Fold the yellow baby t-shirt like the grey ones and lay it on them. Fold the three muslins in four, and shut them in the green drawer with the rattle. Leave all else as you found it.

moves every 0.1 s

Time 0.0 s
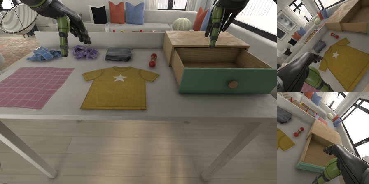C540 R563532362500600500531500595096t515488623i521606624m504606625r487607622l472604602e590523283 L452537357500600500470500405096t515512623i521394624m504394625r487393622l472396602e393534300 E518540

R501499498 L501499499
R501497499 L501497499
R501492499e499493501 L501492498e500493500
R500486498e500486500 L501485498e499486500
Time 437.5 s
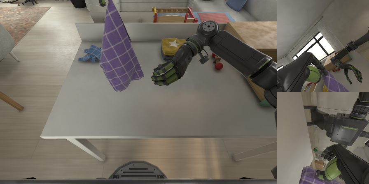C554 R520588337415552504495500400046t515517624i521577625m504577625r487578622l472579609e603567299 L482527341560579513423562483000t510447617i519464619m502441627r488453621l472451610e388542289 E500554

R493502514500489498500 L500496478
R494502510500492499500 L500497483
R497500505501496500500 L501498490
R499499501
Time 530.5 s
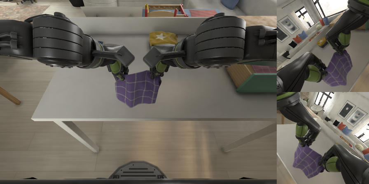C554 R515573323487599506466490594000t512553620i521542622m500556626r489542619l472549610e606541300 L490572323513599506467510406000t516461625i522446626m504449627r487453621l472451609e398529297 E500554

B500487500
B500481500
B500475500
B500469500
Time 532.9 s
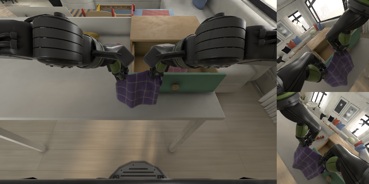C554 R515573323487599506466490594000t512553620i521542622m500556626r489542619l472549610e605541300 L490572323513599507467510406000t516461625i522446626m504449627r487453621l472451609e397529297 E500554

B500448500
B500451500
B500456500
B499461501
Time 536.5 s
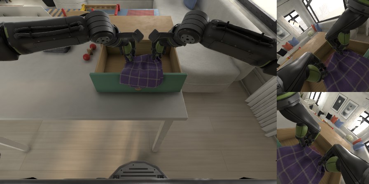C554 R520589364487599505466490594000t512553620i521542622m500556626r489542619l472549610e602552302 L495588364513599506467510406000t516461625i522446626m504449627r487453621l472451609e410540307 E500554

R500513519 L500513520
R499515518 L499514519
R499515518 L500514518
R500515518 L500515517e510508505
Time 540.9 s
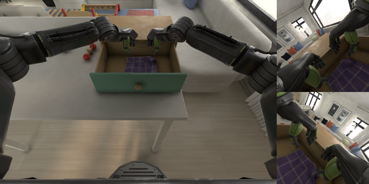C554 R520596392483597517467478592036t515521624i521572625m504572625r487575622l472575609e591559308 L492595393517597517468522408035t515478624i521428625m504428625r487425622l472425609e419549311 E500554

R499460474493500497500r500499500 L490461474493500503500r500501500
R499460468492500497500m500499500r500498500 L491460468492500503500r500503500
R499463465492500497500m500499500r500498500e506475498 L492462465492500503500e488475492
R500468465492499497500 L493468465492500503500e490477492
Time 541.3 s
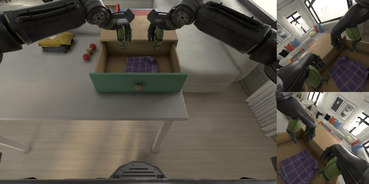C554 R520580379487599506467489594036t515521624i521572625m504572625r487573621l472575609e595549307 L488579379513599507468511406035t515478624i521428625m504428625r487427622l472425609e412538307 E500554

R500475467493499498500 L494475467493500502500e489482491
R499484473495500498500 L496484473495500501500
R500490481497500499500 L498490480496500501500
R500496489498500500500 L500495489
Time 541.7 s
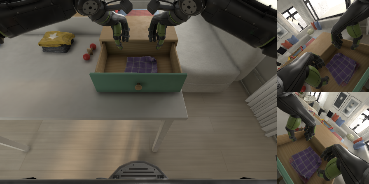C554 R520574369489599500466496594036t515521624i521572625m504572625r487573621l472575609e597544306 L487573369512599501467504406035t515478624i521428625m504428625r487428622l472425609e408532305 E500554

L500498496
R500499499
hold
hold
hold
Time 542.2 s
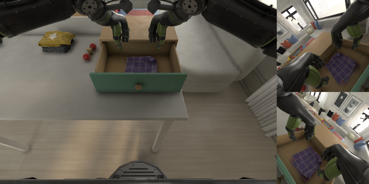C554 R520574368489599499466497594036t515521624i521572625m504572625r487573621l472575609e597543306 L487573368511599500467503406035t515478624i521428625m504428625r487428622l472425609e408532304 E500554

B500501500
B501505500
B502510500
B502515500
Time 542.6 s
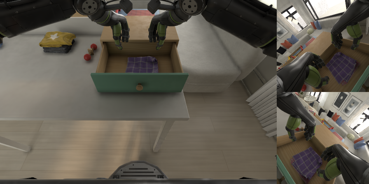C554 R520574368488599500466496594036t515521624i521572625m504572625r487573621l472575609e597543306 L487573368511599500467503406035t515478624i521428625m504428625r487428622l472425609e408532304 E500554

R497499499500500499500 B503519500
B504524500
B505529499
B505534499
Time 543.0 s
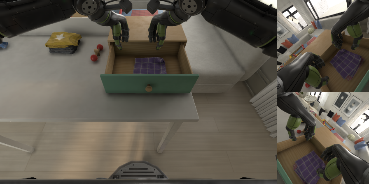C554 R520574368489599499466497594036t515521624i521572625m504572625r487573621l472575609e597543306 L486573368511599500467503406035t515478624i521428625m504428625r487428622l472425609e407532304 E500554

B505538499
R498499499 B506542500
B507546500
B508550499
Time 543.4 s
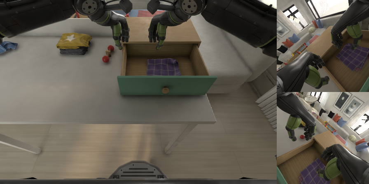C554 R520574368489599500466497594036t515521624i521572625m504572625r487573621l472575609e599543306 L487573368511599500467503406035t515478624i521428625m504428625r487428622l472425609e410532304 E500554

B508553499
B509556499
B509559499
B509561499
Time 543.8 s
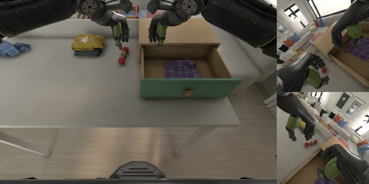C554 R520574368489599499466497594036t515521624i521572625m504572625r487573621l472575609e600543305 L487573368511599500467503406035t515478624i521428625m504428625r487428622l472425609e411532304 E500554

B510563500
B510565500
B510567499
B510568498
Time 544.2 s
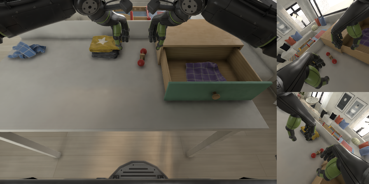C554 R520574368489599499466497594036t515521624i521572625m504572625r487573621l472575609e597543306 L487573368511599500467503406035t515478624i521428625m504428625r487428622l472425609e407532304 E500554

B511569499
B511569499
B511569499
B511568499
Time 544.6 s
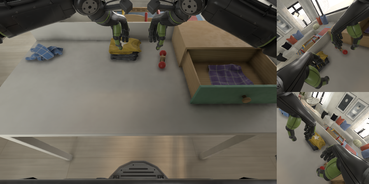C554 R520574368489599499466497594036t515521624i521572625m504572625r487573621l472575609e601543305 L487573368511599500467503406035t515478624i521428625m504428625r487428622l472425609e412532304 E500554

B510568499
B510567499
B510565499
B510563500
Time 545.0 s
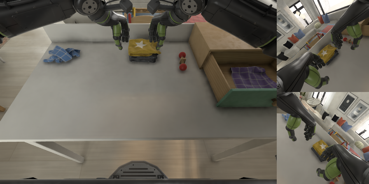C554 R520574368489599499466497594036t515521624i521572625m504572625r487573621l472575609e598543306 L487573368511599500467504406035t515478624i521428625m504428625r487428622l472425609e408532304 E500554

B509561499
B509559499
B509556499
B508553500
